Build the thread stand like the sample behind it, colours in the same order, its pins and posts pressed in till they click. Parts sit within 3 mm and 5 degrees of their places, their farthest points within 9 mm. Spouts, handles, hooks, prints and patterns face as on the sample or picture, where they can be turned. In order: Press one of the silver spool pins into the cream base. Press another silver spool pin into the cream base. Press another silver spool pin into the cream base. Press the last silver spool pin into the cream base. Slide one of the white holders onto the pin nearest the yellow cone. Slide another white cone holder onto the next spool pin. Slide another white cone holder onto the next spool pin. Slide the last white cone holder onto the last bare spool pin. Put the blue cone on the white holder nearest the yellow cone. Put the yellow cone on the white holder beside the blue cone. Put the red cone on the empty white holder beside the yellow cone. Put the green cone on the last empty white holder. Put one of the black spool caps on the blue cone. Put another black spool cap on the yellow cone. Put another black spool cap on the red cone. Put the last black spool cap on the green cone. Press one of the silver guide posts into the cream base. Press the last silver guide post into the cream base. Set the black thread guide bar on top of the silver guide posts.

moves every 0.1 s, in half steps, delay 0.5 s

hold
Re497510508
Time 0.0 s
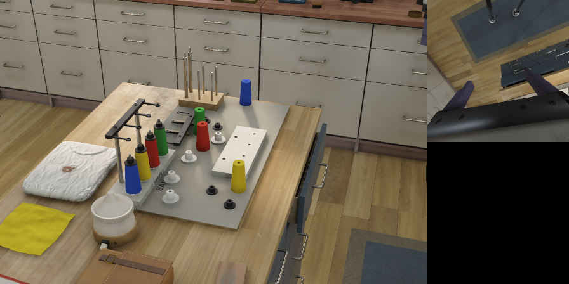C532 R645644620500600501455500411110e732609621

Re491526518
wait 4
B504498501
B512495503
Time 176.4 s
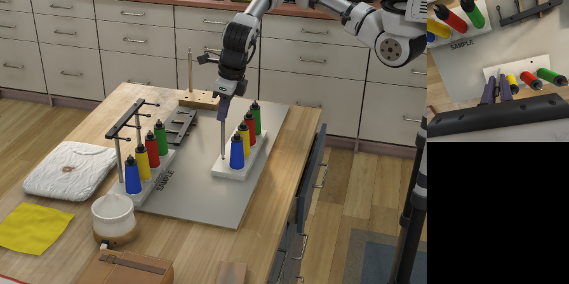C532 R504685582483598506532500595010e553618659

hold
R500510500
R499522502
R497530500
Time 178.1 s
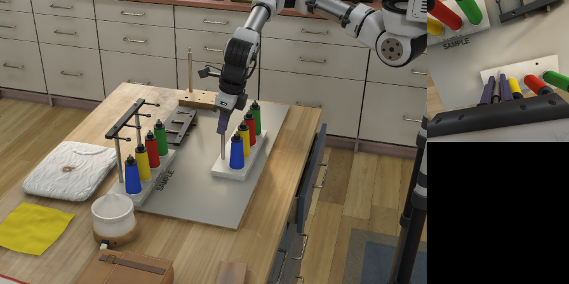C532 R504695582481598506532500595011e552623659

R501496498
hold
hold
R501496498499500494528
hold
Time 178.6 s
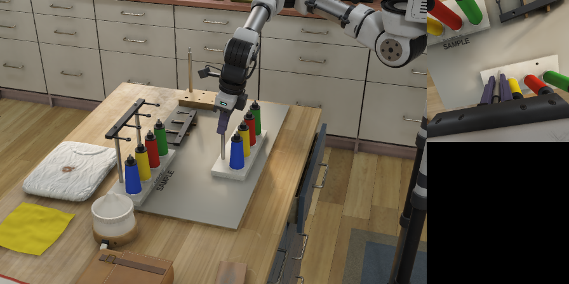C532 R504694582481598506532500595010e552623659

hold
R503496500500500497500
hold
hold
hold
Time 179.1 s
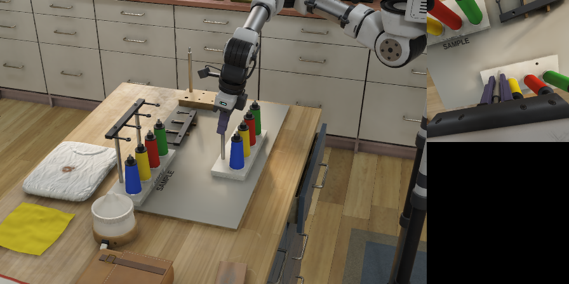C532 R504694582482598506532500595013e552623659

hold
R500484500
R498464499
R497434500
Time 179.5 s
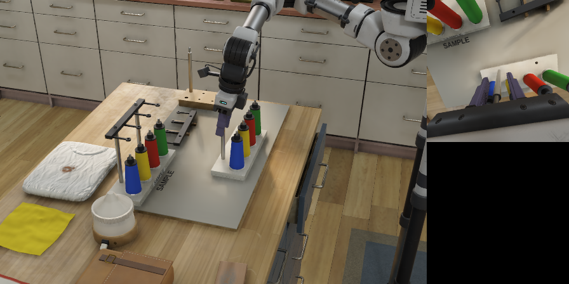C532 R504694582483598506531500595038e552622659

R498410503
R497398513e520464507
R494402528e517494518
R485422556e524504531
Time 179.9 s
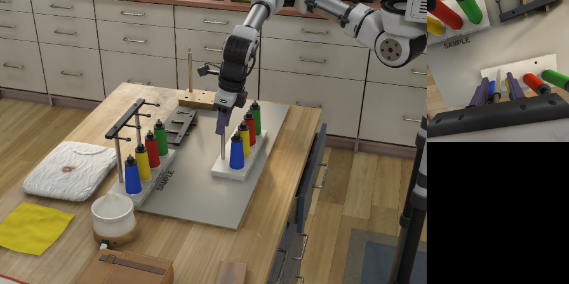C532 R504692582483598506532500595038e552622659

R477446583e536504542
R472472599e542506550
R472492605
R471502606
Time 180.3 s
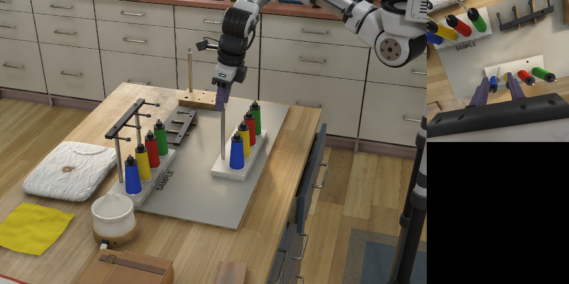C532 R503673584483598506531500595038e555615660

R471502606
R471502606
R471504606
R471504606
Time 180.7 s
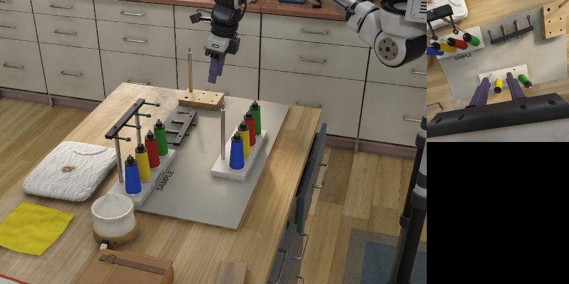C532 R498663604483598505531500595038e564617671

R473502608
R473502608e527502518
R471502606
R471502606
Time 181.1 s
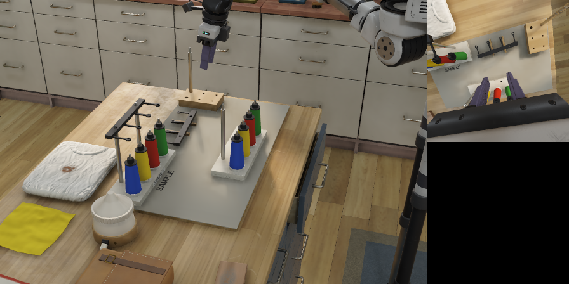C532 R493663624483598505531500595038e571619677

R471502606
R471502606
R472504602
R475520592
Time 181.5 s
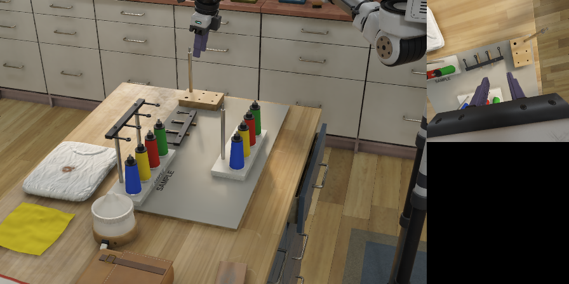C532 R488664646483598505531500595038e577621682

R480536575
R489542544
R495538516
R499522504
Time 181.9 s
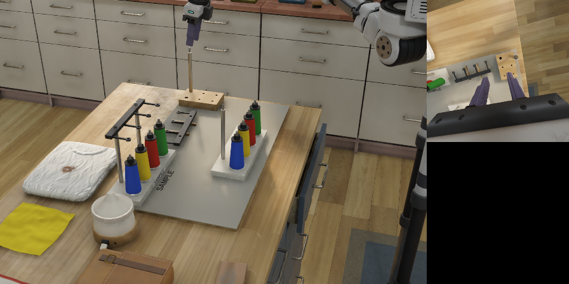C532 R482664669483598505531500595038e579623684

R500508500
hold
hold
R500524500
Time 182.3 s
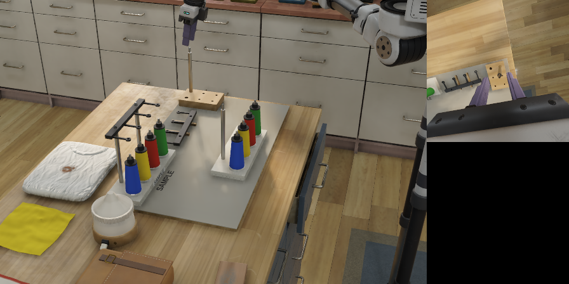C532 R479671682483598505531500595038e578627684

R502548501
R502566501
R500566500
R500552500
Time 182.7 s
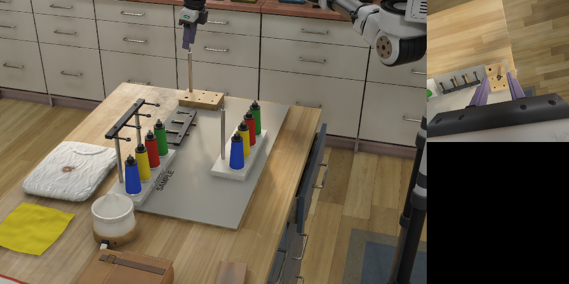C532 R479673682483598505532500595038e578628684

R500532500
R500514500
hold
hold
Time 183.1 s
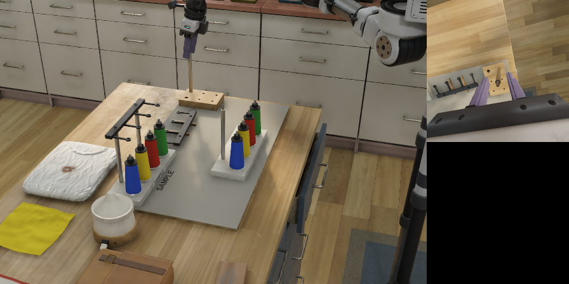C532 R479683682483598506532500595038e578632686

R500500500500500500462
hold
hold
hold
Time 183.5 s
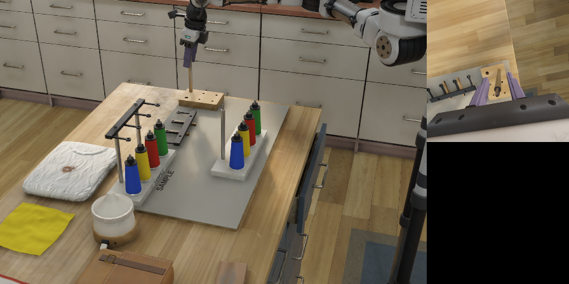C532 R479689682483598506532500595038e579636686

hold
hold
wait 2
R500484500
R501466498
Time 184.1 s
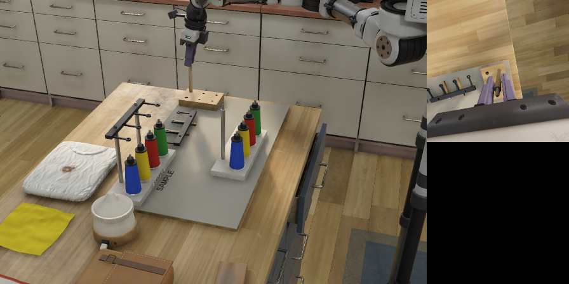C532 R479689682483598506532500595011e579636686

R503440492
R509426485
R523440460
R536466434
R546492417
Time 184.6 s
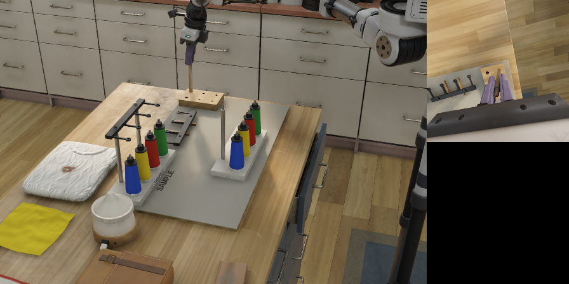C532 R479687682483598505532500595010e579636686

R549504409
R551510408e514504508
R550510405e511502506
R552512406
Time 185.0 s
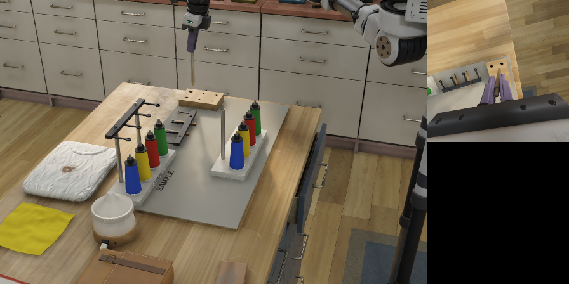C532 R482675676483598506532500595010e580629686

R551510408498500499500
R551510408
R551510408
R551510408
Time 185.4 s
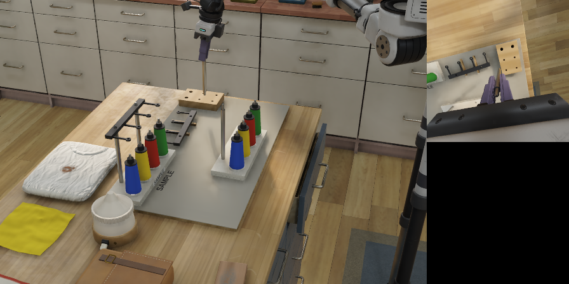C532 R492676657483598506532499595010e585627688

R551508408
R549508409
R546510417
R534508436
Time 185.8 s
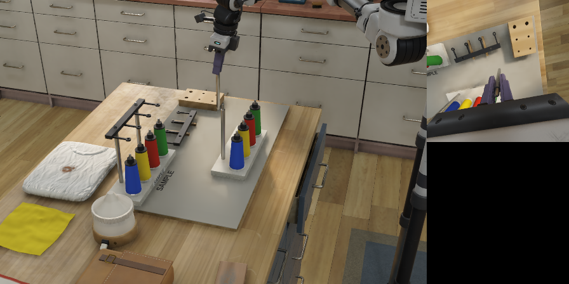C532 R503678638483598506532500595010e585626688

R522504459
R510502480
R505500494
hold
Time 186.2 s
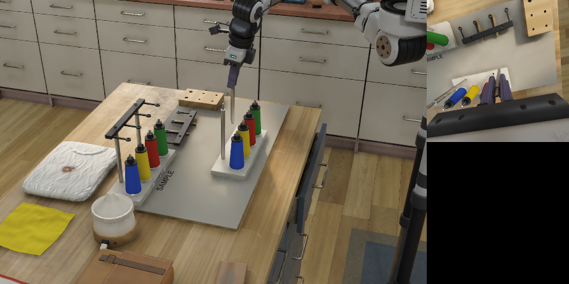C532 R513680618483598506532500595010e581623685

hold
R490506503
R484512505
R482516504
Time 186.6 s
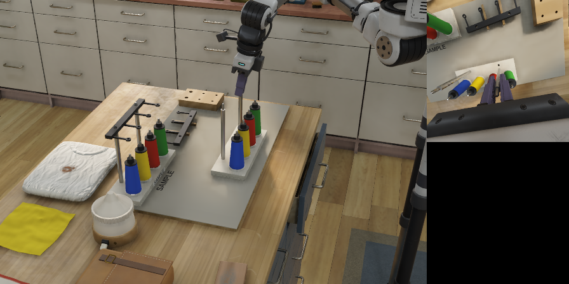C532 R517681611483598506532500595010e577622682

R488514503
R493512502
R497510500
R500510500
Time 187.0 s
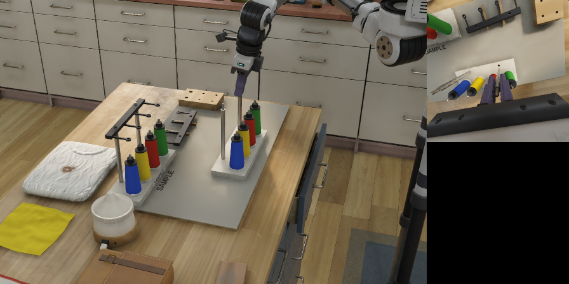C532 R515682611483598506532500595010e576623682

R500510500
R499510502
R500508500
R500506500
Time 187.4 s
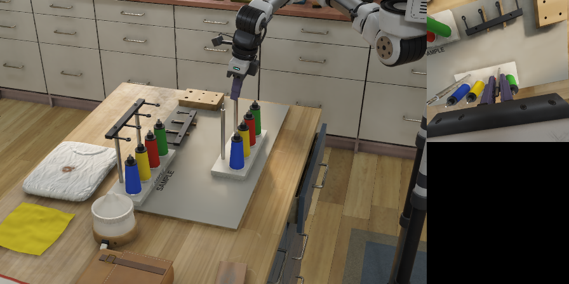C532 R513684612483598506532500595010e575624682

hold
hold
hold
R500510500
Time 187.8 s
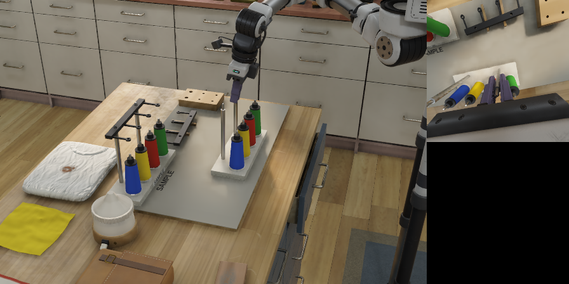C532 R513687612483598506532500595010e575625682

R500520500
R500528500
R497540500
R497554500
R499566502500500497500
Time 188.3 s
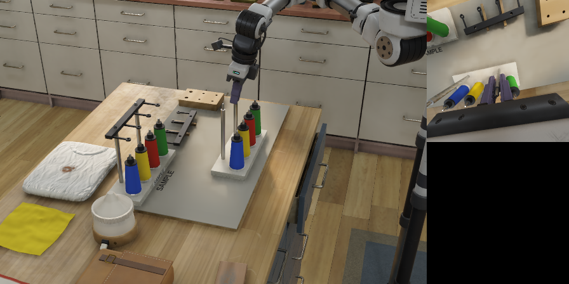C532 R513687612483598506532500595010e575625682

R499568502
R499562502
R500554500
R500544500
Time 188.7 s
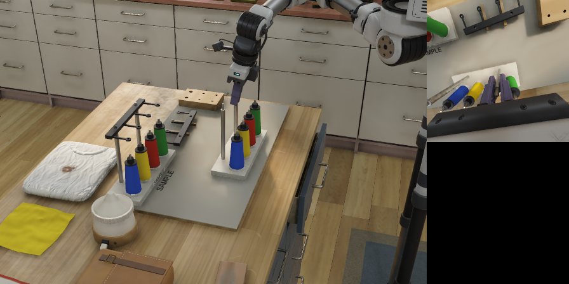C532 R513689612482598506532500595011e575626682

hold
hold
R500528500
R500518500e497514500
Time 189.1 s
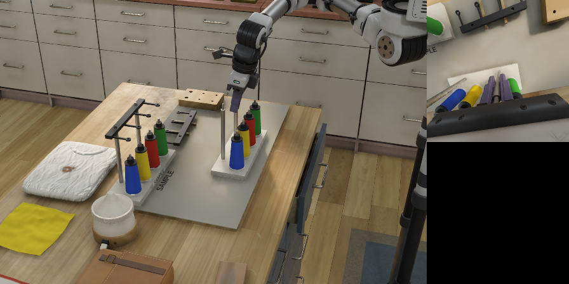C532 R513694612482598506532500595011e574629682

R503506500
R503498500
R503496500
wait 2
R503496500500500497527
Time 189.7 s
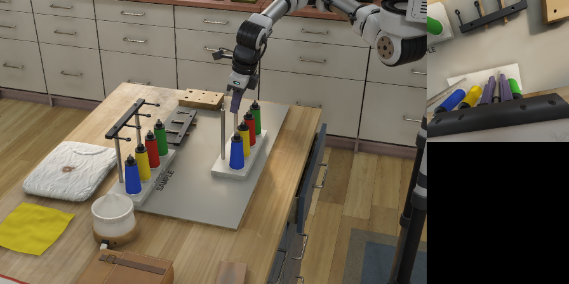C532 R513695612482598506532500595010e574630682

hold
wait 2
R500500500
hold
hold
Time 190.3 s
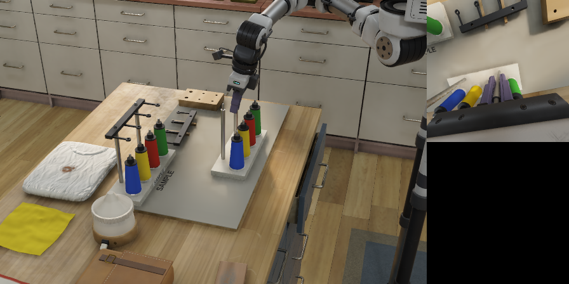C532 R513695612482598506532500595010e574630683

hold
R497486500
R493470502500502500500
R481462508500512497500
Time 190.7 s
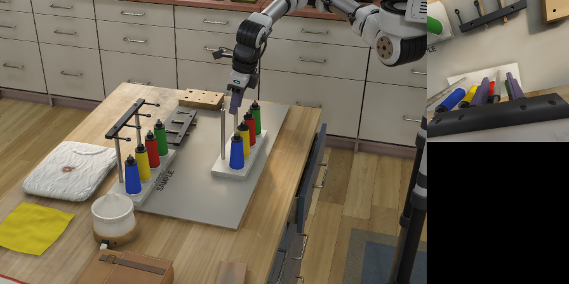C532 R513694612483598506532500595037e574629682

R469468514500524497509
R462484516500532497500
R462496516498536496500
R462504516498536496500
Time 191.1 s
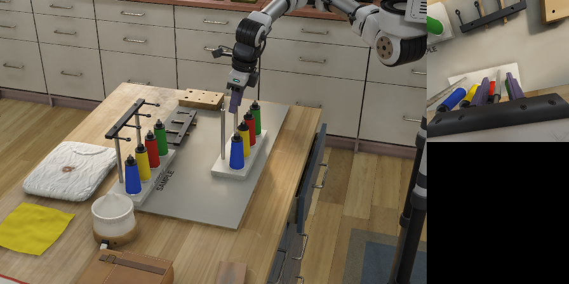C532 R513692612483598506532500595037e574629682

R462508516498536496500
R462508516497536498500
R461508515497538498500
R461508518497538498500
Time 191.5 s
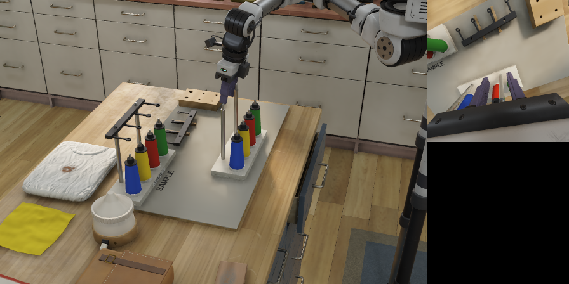C532 R506687615487599508551500586046e571625679

R462508516497536498500
R462506516497536498500
R462506514498536499500
R462510516498536499500
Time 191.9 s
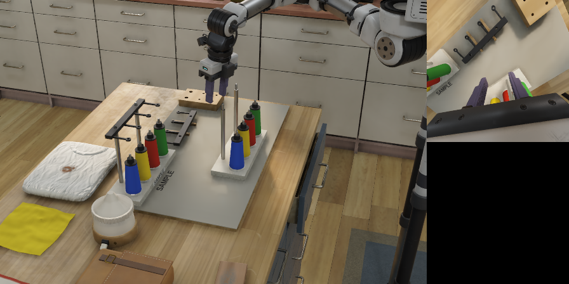C532 R499688618492599508569500572046e568626677

R463514515496536499500
R463518515496536499500
R467520513496536499500
R471526511496536499500
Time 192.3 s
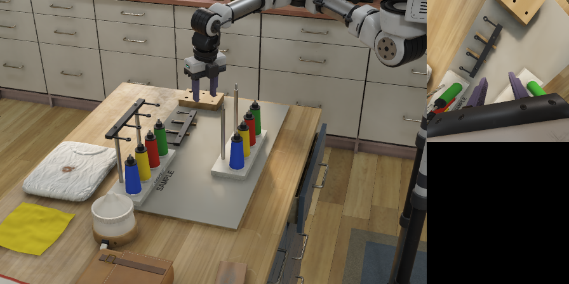C532 R490689622496600508588500548046e563628673

R474530511497536500500
R477536507497536500500
R481538505494536501500
R489540504494536501500
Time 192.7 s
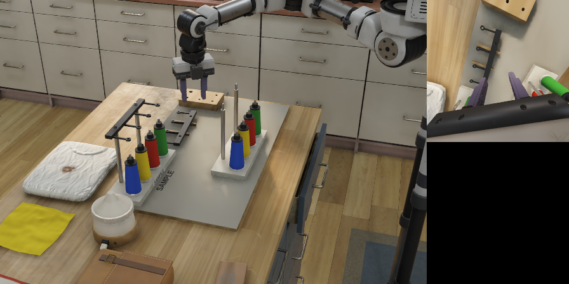C532 R483693625499600505597499523046e559630670

R493540502497534500500
R496536499497526500500
R498528499499514502500
R500516500499506502500
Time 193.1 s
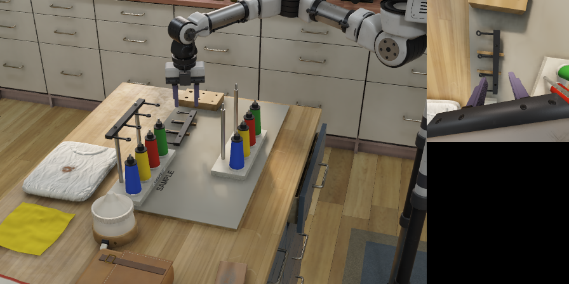C532 R478699627501600503600499500046e557634669

hold
hold
hold
R500516503
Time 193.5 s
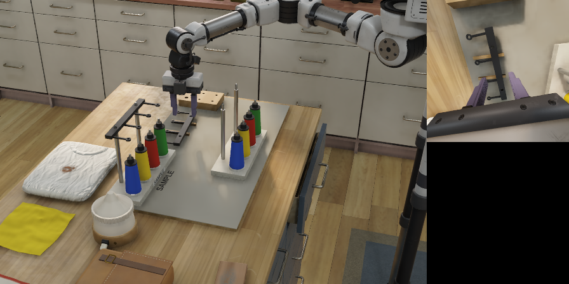C532 R477707627501600499598499479046e556638668

R500534503
R502546501
R500546500
R502536501
R500522500
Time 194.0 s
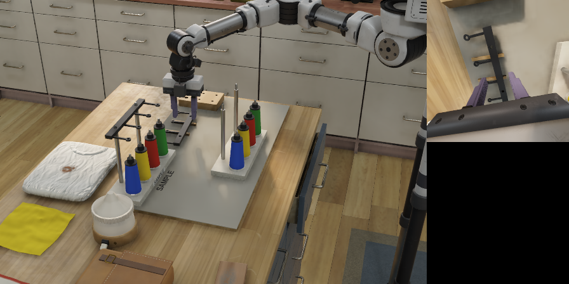C532 R477708627500600499597500478046e556639669

R500510500
R500504500
hold
R500500500501500498460
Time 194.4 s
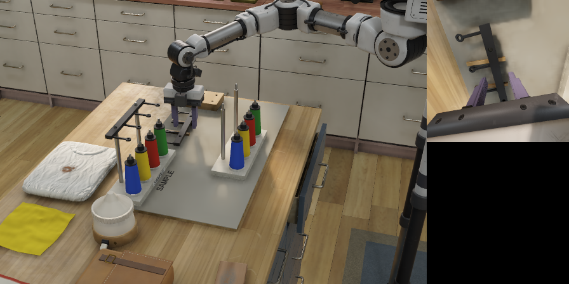C532 R477717627500600499597499478046e556643669

R500500500501500498460
R500500500500500500460
hold
R500500500500500500462
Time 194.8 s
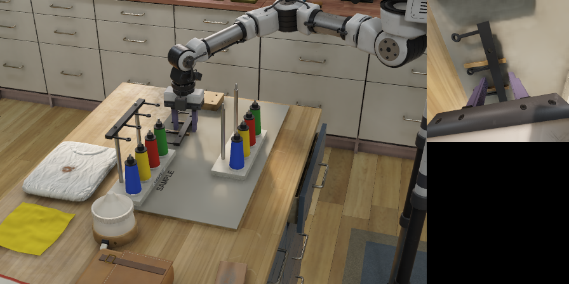C532 R477720627500600499597500478046e556645668

hold
hold
hold
hold
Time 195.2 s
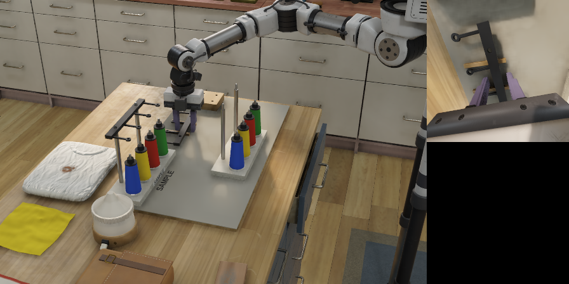C532 R477720627501600500597499478024e556645668

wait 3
R500482500e502498504
R500462500
R500432500
R500408500
R500394500
R500400500500498500500
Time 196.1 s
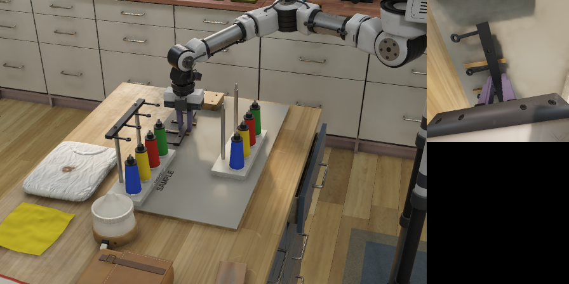C532 R477720627501600500597499478017e555645668

R500424500500486500500
R501452498500472500500
R501468498500462500500
R502472497500460500500
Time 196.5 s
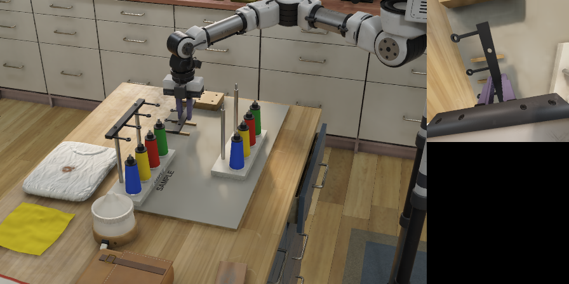C532 R477704627501600500597499478017e557636669

R502470497500460500500
R505472496500462500500
R506472495500462500500
R508474493500462500500
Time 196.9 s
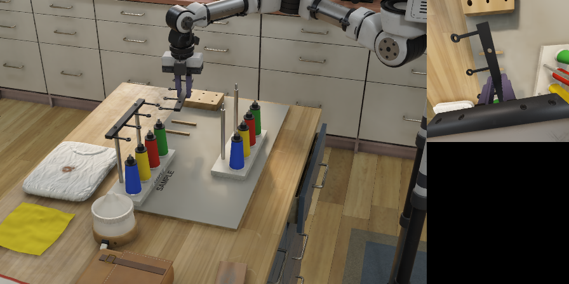C532 R477690627500600500600500491017e557630669

R509474492500460500500
R510474493500460500500
R512474491500462500500
R513476490500462500500
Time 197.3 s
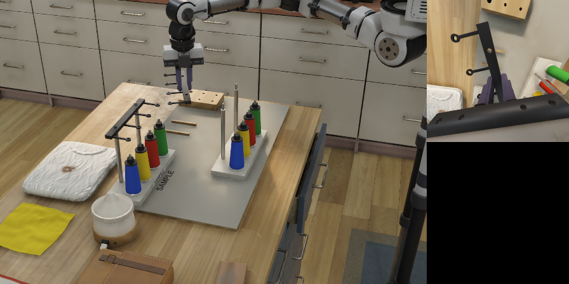C532 R478684627500600500599500516017e558629668

R513478487500462500500
R515480487500460500500
R515482487500460500500
R517482485500462500500
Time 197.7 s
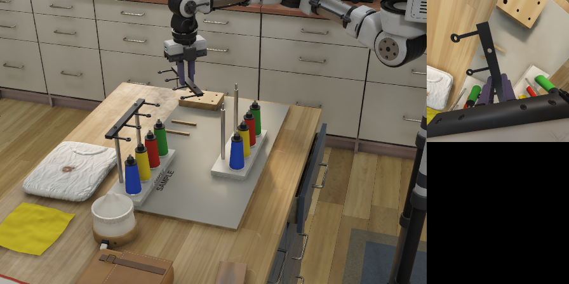C532 R480679625500600500590500544017e558626669

R518484483500462500500
R519486485500462500500
R522488484500462497500e502506504
R521490483498462499500
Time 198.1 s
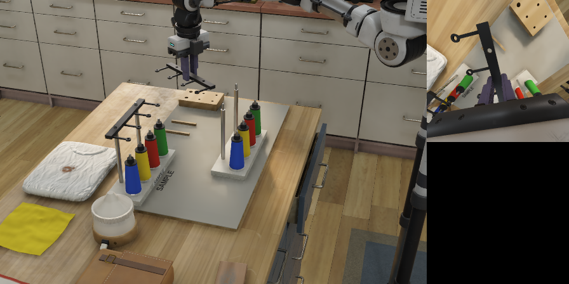C532 R483674623500600500574500567017e559625669

R520492480500460500500
R522494481500460500500
R522494481500460500500
R522496481500462500500
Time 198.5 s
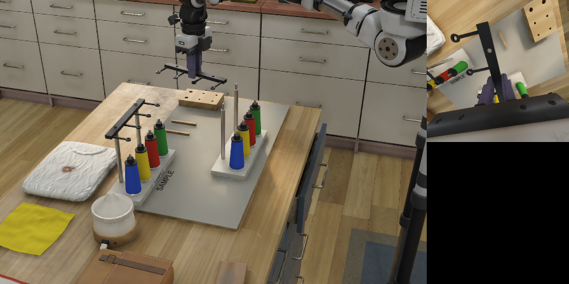C532 R486671619499600500552500585017e560623670

R522496481500462500500
R522498481500462500500
R522500481498462499500
R522500481498460499500
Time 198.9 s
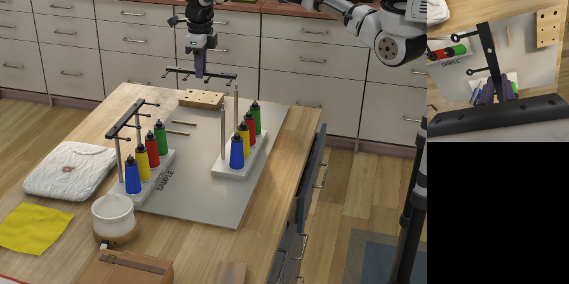C532 R491669616500600500526500597017e561624671

R523500483500460500500
R523502483500462500500
R522502481500462500500
R522502481500462500500
